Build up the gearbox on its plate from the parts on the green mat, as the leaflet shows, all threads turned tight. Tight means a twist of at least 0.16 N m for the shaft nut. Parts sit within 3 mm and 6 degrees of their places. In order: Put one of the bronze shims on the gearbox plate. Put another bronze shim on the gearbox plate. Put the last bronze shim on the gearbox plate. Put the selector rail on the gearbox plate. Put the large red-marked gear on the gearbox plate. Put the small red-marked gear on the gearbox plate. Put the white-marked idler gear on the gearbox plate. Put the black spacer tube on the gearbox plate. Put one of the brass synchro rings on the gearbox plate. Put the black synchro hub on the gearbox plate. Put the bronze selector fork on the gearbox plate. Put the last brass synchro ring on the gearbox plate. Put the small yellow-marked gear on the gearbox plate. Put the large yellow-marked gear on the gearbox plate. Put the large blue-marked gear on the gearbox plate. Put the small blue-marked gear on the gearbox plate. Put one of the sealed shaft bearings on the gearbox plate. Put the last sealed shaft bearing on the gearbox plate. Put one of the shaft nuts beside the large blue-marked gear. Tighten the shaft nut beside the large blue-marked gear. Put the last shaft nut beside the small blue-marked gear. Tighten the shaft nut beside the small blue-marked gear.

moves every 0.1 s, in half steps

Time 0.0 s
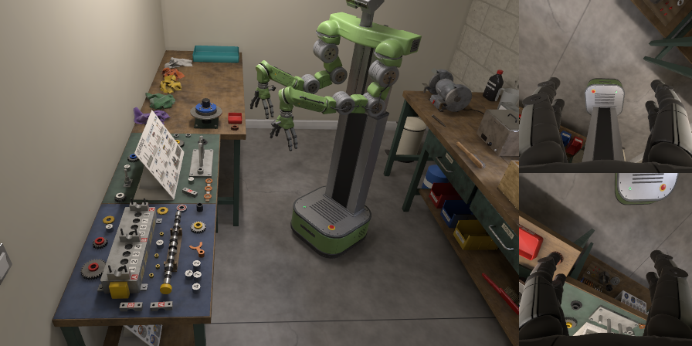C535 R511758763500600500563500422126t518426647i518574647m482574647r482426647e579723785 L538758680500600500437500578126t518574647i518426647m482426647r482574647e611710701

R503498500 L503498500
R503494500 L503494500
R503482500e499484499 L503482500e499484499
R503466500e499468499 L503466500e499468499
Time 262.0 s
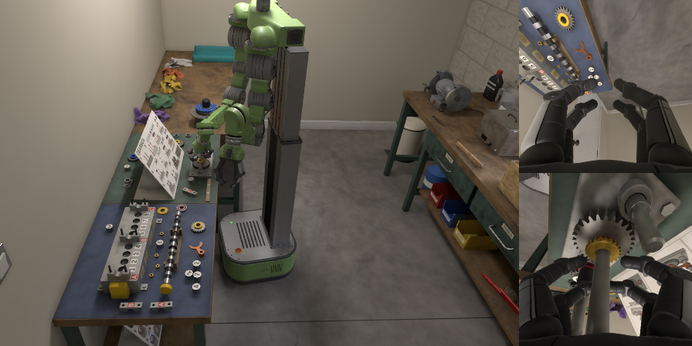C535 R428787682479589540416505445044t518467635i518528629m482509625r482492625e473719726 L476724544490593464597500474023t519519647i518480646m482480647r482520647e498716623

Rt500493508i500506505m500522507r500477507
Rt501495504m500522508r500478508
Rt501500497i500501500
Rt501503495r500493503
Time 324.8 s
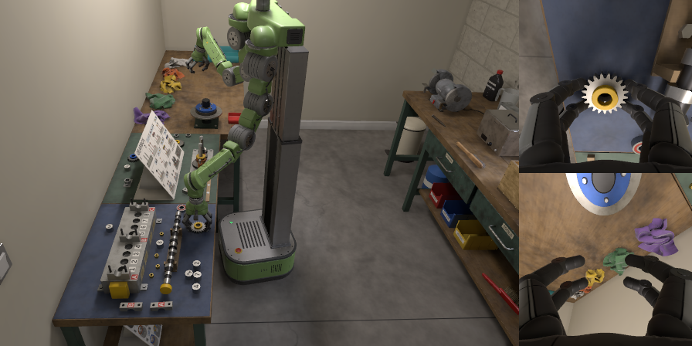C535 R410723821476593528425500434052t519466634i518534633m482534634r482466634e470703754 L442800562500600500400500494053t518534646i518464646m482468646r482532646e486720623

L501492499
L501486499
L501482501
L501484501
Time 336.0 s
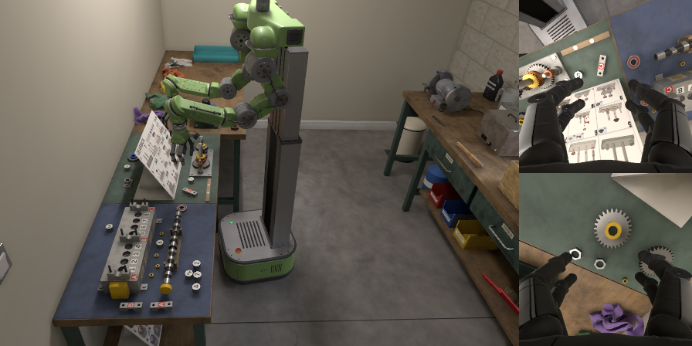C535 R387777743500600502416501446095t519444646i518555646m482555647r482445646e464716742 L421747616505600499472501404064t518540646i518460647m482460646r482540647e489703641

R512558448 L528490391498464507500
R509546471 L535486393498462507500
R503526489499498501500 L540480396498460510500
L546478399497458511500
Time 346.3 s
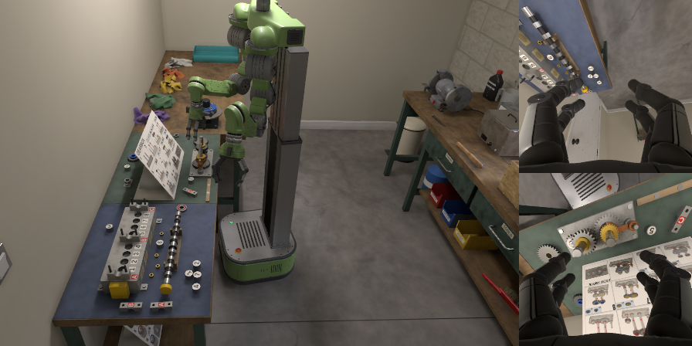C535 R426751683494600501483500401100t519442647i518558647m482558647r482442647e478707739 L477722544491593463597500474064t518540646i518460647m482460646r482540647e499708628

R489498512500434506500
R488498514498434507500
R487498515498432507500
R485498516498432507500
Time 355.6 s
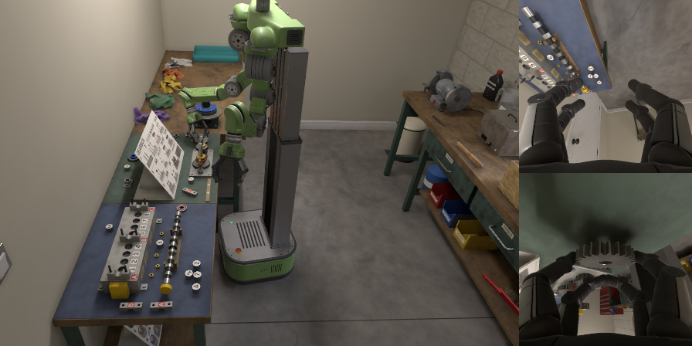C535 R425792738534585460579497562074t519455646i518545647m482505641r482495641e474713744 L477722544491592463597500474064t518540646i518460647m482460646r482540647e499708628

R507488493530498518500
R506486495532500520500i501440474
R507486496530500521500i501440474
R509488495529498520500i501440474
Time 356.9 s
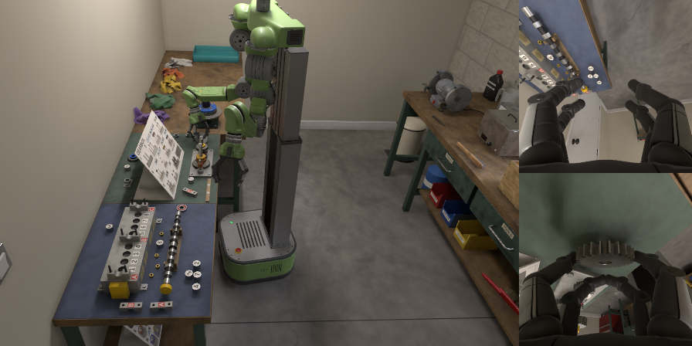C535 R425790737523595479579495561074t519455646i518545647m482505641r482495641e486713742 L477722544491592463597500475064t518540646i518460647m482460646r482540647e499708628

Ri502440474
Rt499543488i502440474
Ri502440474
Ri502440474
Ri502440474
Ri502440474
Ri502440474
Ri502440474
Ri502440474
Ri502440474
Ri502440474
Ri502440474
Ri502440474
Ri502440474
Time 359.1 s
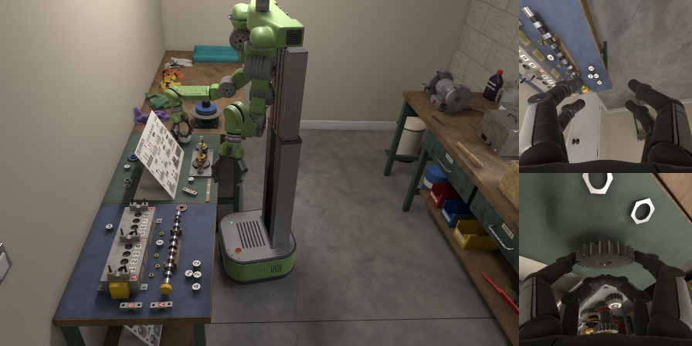C535 R399790738519597486579493561074t519455646i518545647m482505641r482495641e463714743 L476722544491592463597499474064t518540646i518460647m482460646r482540647e499708628

R475490496529500520500i502440474
R483490494530500521500i501440474
R496490496530498521500i501440474
R510492496529498520500i501440474
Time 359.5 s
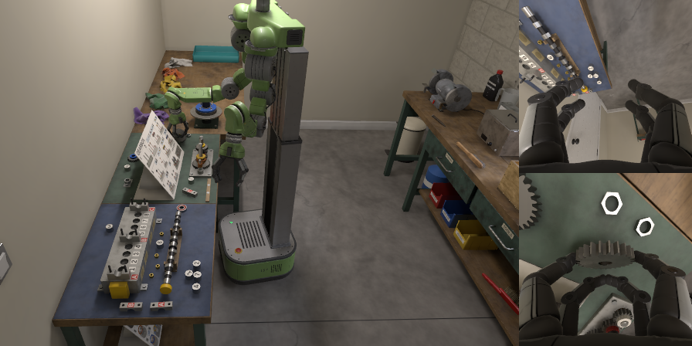C535 R395788737505600508579491560074t518455646i518544647m482505641r482495641e467715741 L477722544491592463597500475064t518540646i518460647m482460646r482540647e499708628

R527496497529498520500i501440474
R543498496529498520500i501440474
R558498499529498520500i501440474
R568500498530498518500
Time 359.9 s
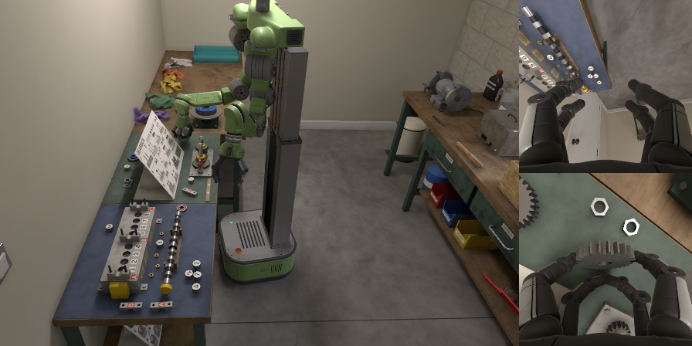C535 R402788737491595529580490559074t518455646i518544647m482505641r482495641e481716742 L476722544491593463597499475064t518540646i518460647m482460646r482540647e499708628

R574504498530498518500
R577506498529500520500
R572508499529500520500
R565510500529498517500
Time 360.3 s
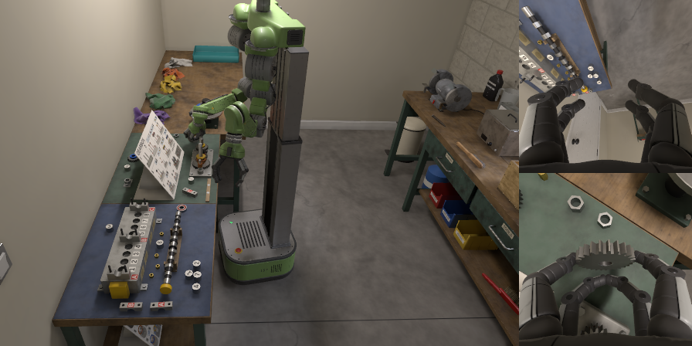C535 R418789737477584550581488558074t518455646i518544647m482505641r482495641e491716750 L477722544491593463597500475064t518540646i518460647m482460646r482540647e499708628

R552508501523498514500
R538506500518500511500
R523504501511500506500
hold
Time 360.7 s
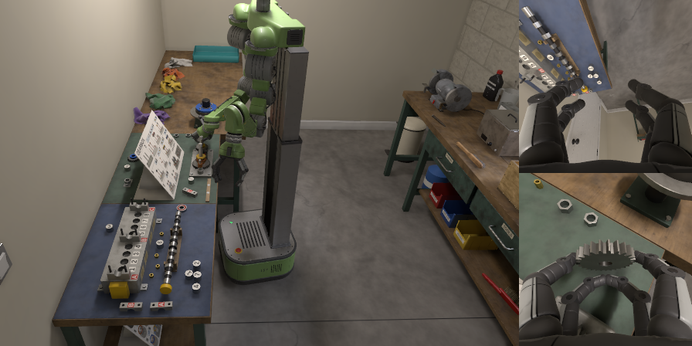C535 R426791737469573561581487557074t518455646i518544647m482505641r482495641e491717754 L477722544491592463597500474064t518540646i518460647m482460646r482540647e499708628

hold
hold
hold
hold
R501496499
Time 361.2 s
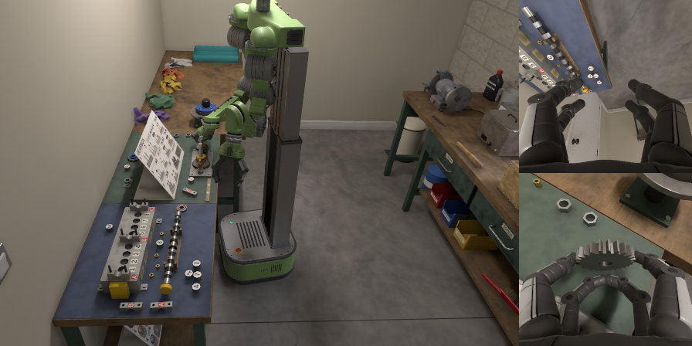C535 R426791737470574561581487557074t518455646i518544647m482505641r482495641e491717754 L477722544491592463597500474064t518540646i518460647m482460646r482540647e499708628

hold
hold
hold
R501500501504502504500
R501502499508502509500
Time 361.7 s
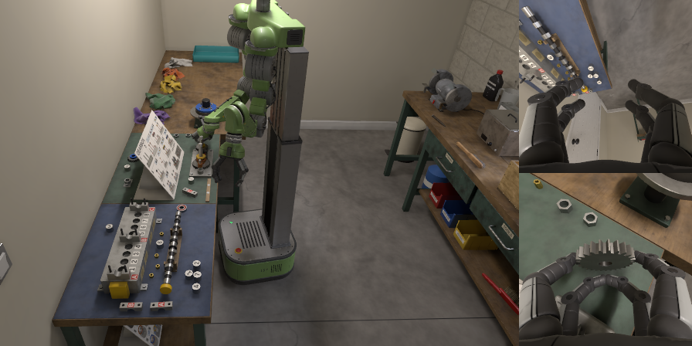C535 R426791737469573562582487556074t518455646i518544647m482505641r482495641e490717754 L477722544491592463597500474064t518540646i518460647m482460646r482540647e499708628

R501506499508500509500
R503508500507500507500
R501506501
R501506501
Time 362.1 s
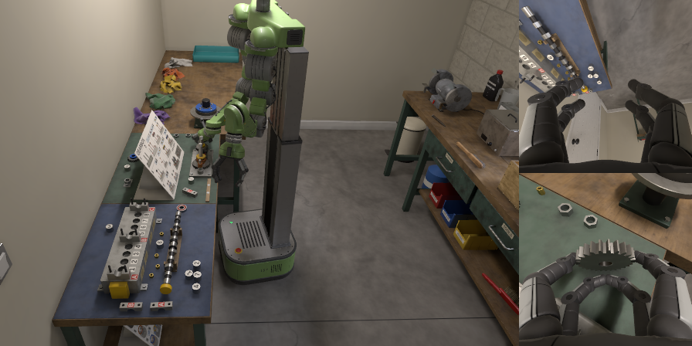C535 R426793737466568565583488555074t518455646i518544647m482505641r482495641e488718753 L477722544491593463597500474064t518540646i518460647m482460646r482540647e499708628

hold
hold
hold
R501500501t500523497i500466493m500481489r500519489
Rt500499500i500500501m500499500r500501500
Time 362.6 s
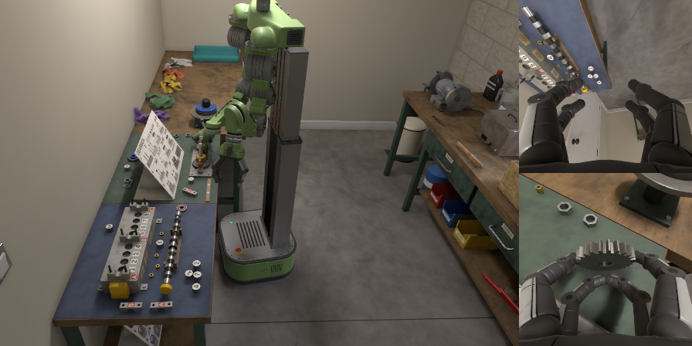C535 R426793737466568565583489555075t518454646i518545647m482505641r482495641e488718753 L477722544491592463597500474064t518540646i518460647m482460646r482540647e499708628

Ri500501500m500501500r500499500
Rt500499500i500501500m500501500r500499500
R501502501t500499500m500501499r500499499
Rt500498500i500501500m500501500r500499500
Rt500492500i500507500m500515502r500485502
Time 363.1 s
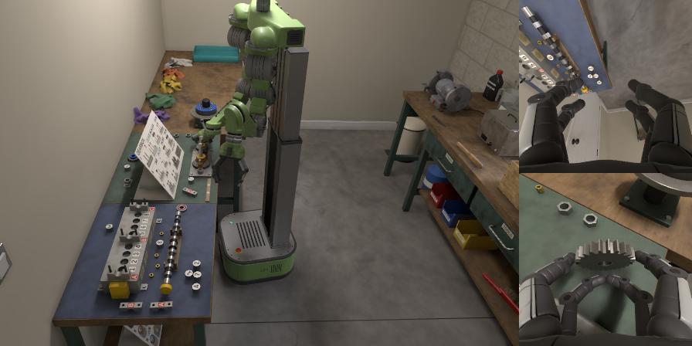C535 R426794737466568565583488555082t518450646i518549647m482508642r482492642e488718753 L477722544491593463597500474064t518540646i518460647m482460646r482540647e499708628

Rt500486500i500515499m500529504r500471504
Rt500483500i500519499m500540504r500460504
Rt500489500i500513500m500537503r500463503
Rt500497500i500504500m500525501r500475501
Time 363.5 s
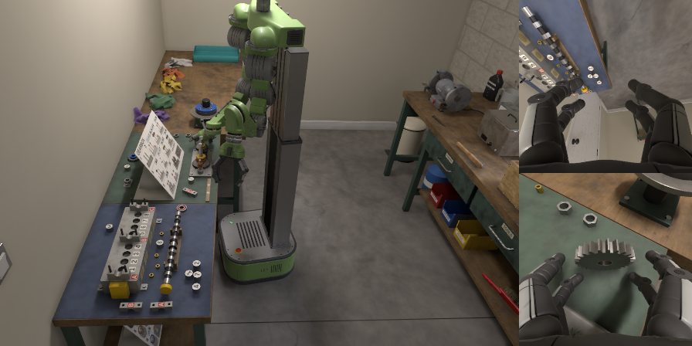C535 R426794737466568565583488555118t518433646i518567646m482549647r482451647e488718753 L477722544491593463597500474064t518540646i518460647m482460646r482540647e499708628

Rt500503501i500498501
Rt500505500i500495500
Rt500505500i500495500m500502500
Rt500504500i500495500r500499500
Rt500504500i500496500
Ri500496500
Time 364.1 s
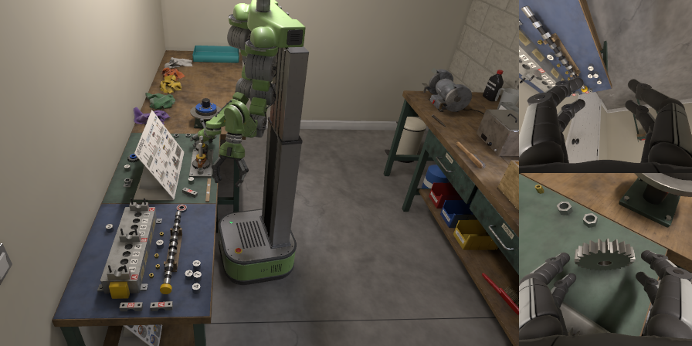C535 R426794737466568565583488555101t518442647i518559647m482557647r482443647e488718753 L477722544491592463597500474064t518540646i518460647m482460646r482540647e499708628

hold
hold
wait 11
R501482501
R501460501
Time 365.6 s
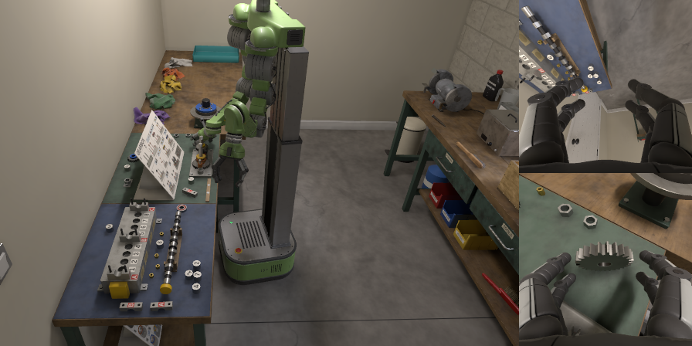C535 R426791737466568565582489555099t518442646i518557647m482557647r482443647e489718753 L477722544491593463597500474064t518540646i518460647m482460646r482540647e499708628

R501432501
R497412503500504500500
R488404508500524500500
R477410513500544500500
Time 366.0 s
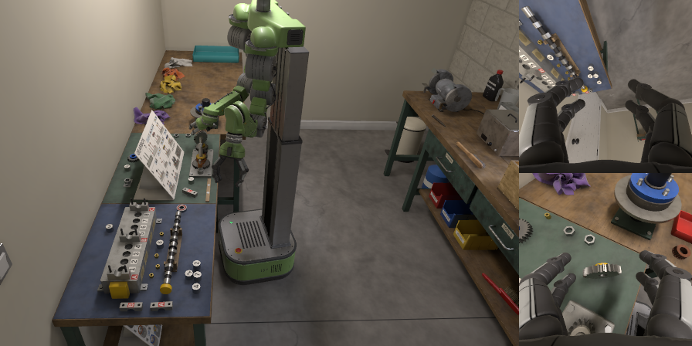C535 R425773738473569567588489546099t518442646i518557647m482557647r482443647e490712754 L477722544491592463597500474064t518540646i518460647m482460646r482540647e499708628

R468436515500558500500
R464464517499566499500
R464482517496570498500
R467492517494570500500
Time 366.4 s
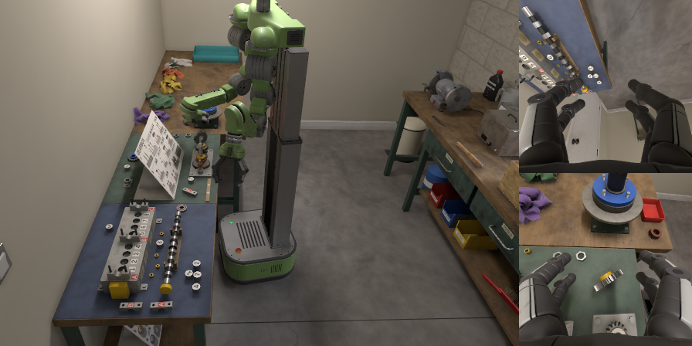C535 R418766741509571570599489499099t518442646i518557647m482557647r482443647e478709741 L477722544491593463597500474064t518540646i518460647m482460646r482540647e499708628

R472500517493568501500
R475504517491568502500
R479506516490568504500
R482508516490566507500
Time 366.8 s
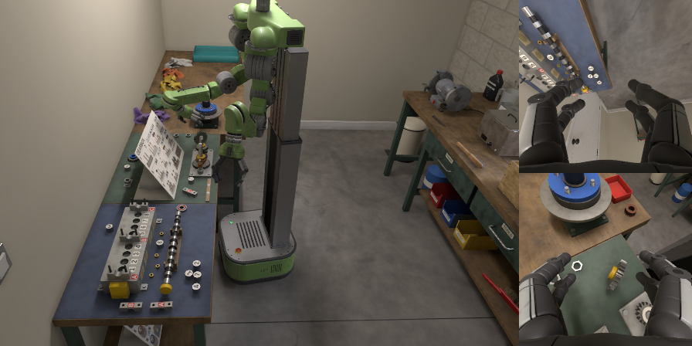C535 R414767744540575553586488451099t518442646i518557647m482557647r482443647e462704735 L477722544491593463597500474064t518540646i518460647m482460646r482540647e499708628

R485510516491566508500
R488514516493566507500
R492514515494566508500
R494516514495568507500
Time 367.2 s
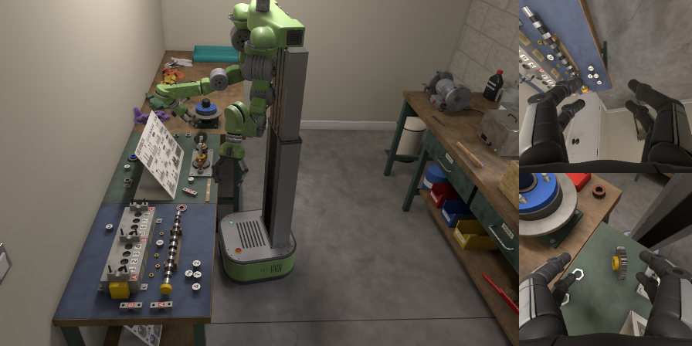C535 R412770746555580524552489415099t518442646i518557647m482557647r482443647e452702738 L477722544491593463597500474064t518540646i518460647m482460646r482540647e499708628

R496518514497568506500
R496518514498568504500
R499518511499568501500
R502518511500566497500
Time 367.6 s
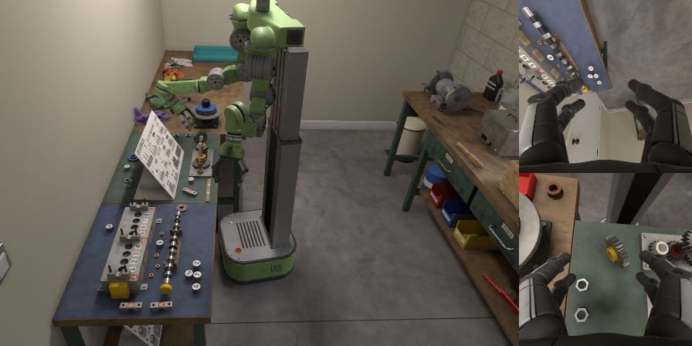C535 R411774748559580493504488401099t518442646i518557647m482557647r482443647e448704745 L477722544491593463597500474064t518540646i518460647m482460646r482540647e499708628

R508518512500564492500
R509516510498562489500
R511516509495558486500
R514516509492554483500
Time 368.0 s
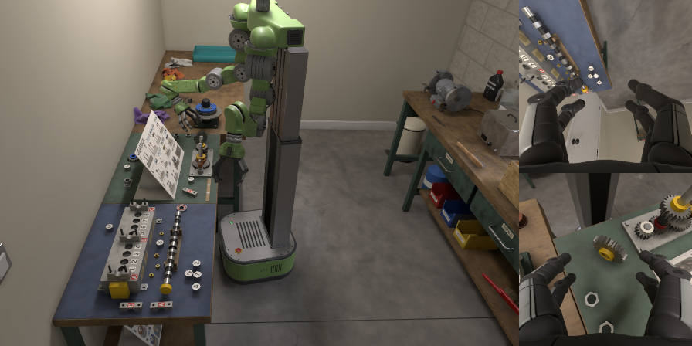C535 R413778749557574464459488410099t518442646i518557647m482557647r482443647e447706751 L477722544491593463597500474064t518540646i518460647m482460646r482540647e499708628

R515516508490550480500
R518516508487548480500
R518516505484544479500e494500535
R521518502483540481500e497504532
